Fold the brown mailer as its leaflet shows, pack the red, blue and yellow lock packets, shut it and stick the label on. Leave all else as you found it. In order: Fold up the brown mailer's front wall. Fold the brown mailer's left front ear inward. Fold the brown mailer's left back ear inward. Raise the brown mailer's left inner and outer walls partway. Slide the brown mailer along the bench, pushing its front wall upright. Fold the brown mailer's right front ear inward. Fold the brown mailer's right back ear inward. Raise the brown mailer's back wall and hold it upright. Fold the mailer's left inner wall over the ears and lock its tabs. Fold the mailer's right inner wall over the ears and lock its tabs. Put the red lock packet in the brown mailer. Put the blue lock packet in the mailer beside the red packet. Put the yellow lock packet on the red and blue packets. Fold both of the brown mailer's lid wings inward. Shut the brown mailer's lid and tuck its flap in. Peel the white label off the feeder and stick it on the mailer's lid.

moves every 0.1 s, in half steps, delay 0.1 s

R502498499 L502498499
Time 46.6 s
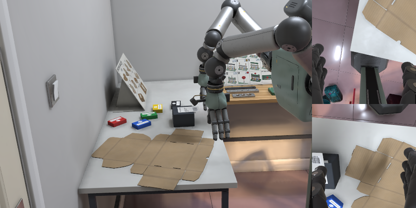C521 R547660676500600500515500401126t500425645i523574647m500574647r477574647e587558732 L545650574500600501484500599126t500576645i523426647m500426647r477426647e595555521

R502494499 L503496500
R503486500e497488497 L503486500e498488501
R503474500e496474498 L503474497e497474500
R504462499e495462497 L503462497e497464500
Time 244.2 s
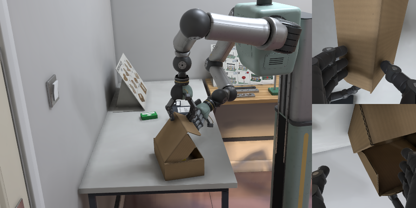C521 R518676643426541446548477416122t500429645i523569647m500569646r477569647e566633754 L515656619495600499401495484056t500538645i523464646m500464646r477464647e527549556

R493498528510498457500
R493504522508498464500
R490506519506496468500
R489506518505496469500
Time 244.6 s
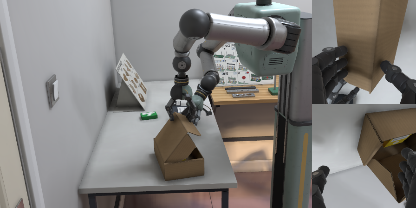C521 R517676649445566449540468414122t500429645i523569647m500569646r477569647e556616765 L515656619495600498401495484056t500538645i523464646m500464647r477464647e527549556

R487508519508498467500
R486508523510498462500
R483510526510496460500e442458482
R481512527510496454500 Lm500501499r500499500
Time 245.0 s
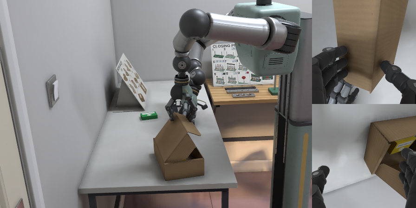C521 R514677654463579452534463413122t500429645i523569647m500569646r477572646e547606766 L515656619495600498401495484056t500538645i523464646m500464647r477465647e527549556

R477516534512498444500r500493502 Lr500499500
R475518530514498440500
R488520495510498454500r500499500
R501522465506498473500 Li500500501
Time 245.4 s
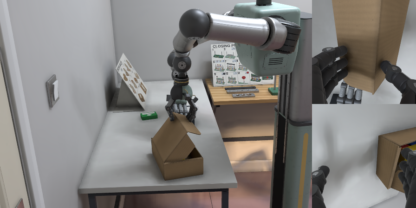C521 R510681661495591458521460411122t500429645i523569647m500569646r477569647e536599760 L515656619495600498401495484056t500538645i523464646m500464646r477464647e527549556

R508514469502498487500
R505504488502500496500
hold
R502498499 Li500501500
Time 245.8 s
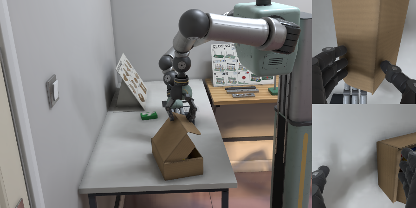C521 R510684657507591460516460410122t500429645i523569647m500569646r477569647e530602753 L515656619495600498401495484056t500538645i523463647m500464646r477464647e527549556

hold
hold
R500498497
R499498496 Li500501500
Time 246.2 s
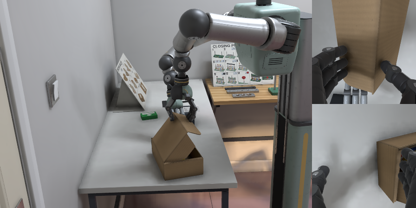C521 R510684657507592460516460410122t500429645i523569647m500569646r477569647e530602752 L515656619495600498401495484056t500538645i523463647m500464646r477464647e527549556

hold
hold
R500500497
R489508494500496500500 Li500502500
R478516487500492500500
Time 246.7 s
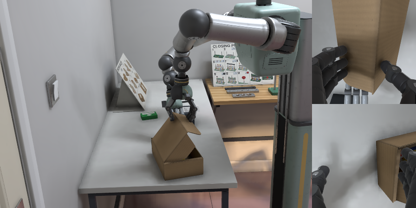C521 R510684656507592460516460410122t500429645i523569647m500569646r477569647e530602752 L515656619495600498401495484056t500538645i523463647m500464646r477464647e527549556

R482526489500492500500
R493530495
R503520500
hold
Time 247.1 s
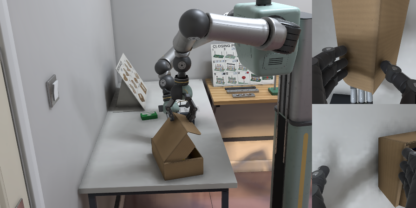C521 R506689654510591460521459411123t500429645i523571646m500570646r477570646e528604748 L515656619495600498401495484056t500538645i523463647m500464646r477464647e527549556

Ri500496501m500497501r500497501
Ri500495501
Ri500494501m500496502r500496502 L499502498
Rm500495502r500495502 L493512501501496504500
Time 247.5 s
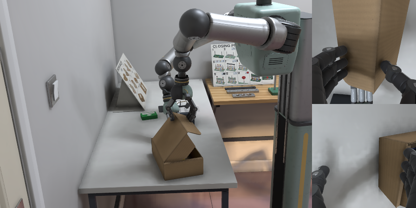C521 R506689654509590459520457412125t500429645i523572646m500572645r477572646e529604749 L515656619495600498401495484056t500538645i523464647m500464646r477464647e527549556

Ri500494502 L487522503499492508500
Ri500494502m500495502r500495502 L484534503499492508500i500503500
Rm500495502r500494502 L484540503498494510500m500500501
Ri500494502m500495502 L494542502498496515500e488522526
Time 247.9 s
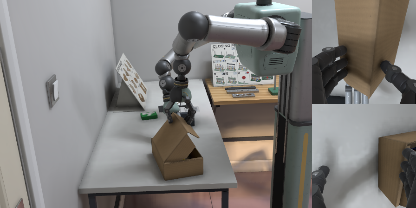C521 R506689654509590458520457412124t500429645i523570646m500571646r477571646e529604749 L513660620492600497402492480056t500538645i523463647m500464646r477464647e525552558

Rm500494502r500494502 L507540505497498521500r500501500
Ri500494502 L512532505497500524500
Rr500494502 L511524504497500521500i500503500
L507514502498500513500r500502500
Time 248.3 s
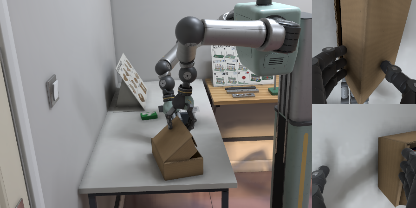C521 R506689654509590458520457412123t500429645i523569646m500570646r477570646e529604749 L513668621479598495405479479057t500538645i523464647m500463647r477463647e523557564

Rm500494502 L501506502500500506500m500502500
hold
Rr500494502
Ri500494503 L500502500i500503500r500502500
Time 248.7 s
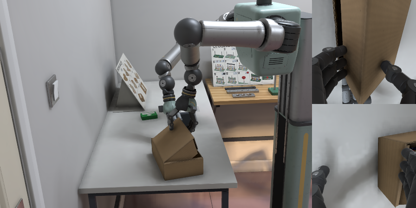C521 R506689654509590458520457412122t500429645i523569646m500570647r477570647e529604749 L514670621474596494406473479057t500538645i523464647m500463647r477463647e522558566

L503510500500498506500
L506518500498498510500t500499501m500502499
Ri500494502 L508524501496500511500
Rr500494501 L510526502498500510500m500502499r500502500
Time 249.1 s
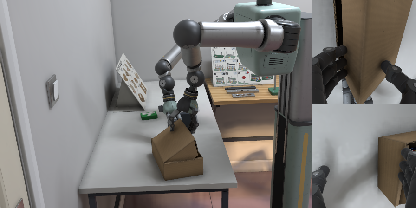C521 R506689654510590458520457412122t500429645i523569647m500569647r477569647e529604749 L515672621470595492407469479057t500538645i523464647m500464647r477464647e521559569

L511522501500500500500t500498500
Ri500494501m500494501 L511516501504500489500m500503500
L511508501507500481500t500497500
L511504501506500476500
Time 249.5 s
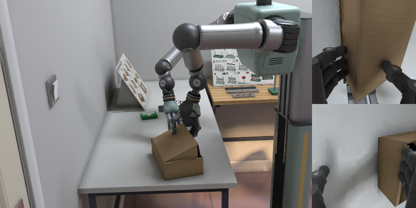C521 R506689654510590458520457412122t500430645i523569647m500569647r477568646e529604749 L517676622471596493407471479057t500540645i523464647m500465646r477464647e521563571

Rm500495501 L511506501504500475500t500496500i500501500m500499500r500500499
Rr500496501 L513508502506500476500t500495500i500499500r500499500
Rr500496502 L511510501506500476500t500494499i500498500
L513514499506500476500
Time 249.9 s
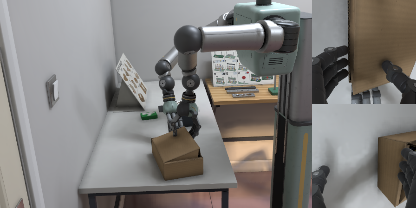C521 R506689654510590458521457412121t500430645i523569647m500569646r477568646e529604749 L518677622487599496403487478057t500540645i523466647m500465646r477465646e522563564

Rr500496502 L510518499506500479500t500494499
L508522501504500486500t500494499e500512494
Rm500496502 L507516499503500492500
hold
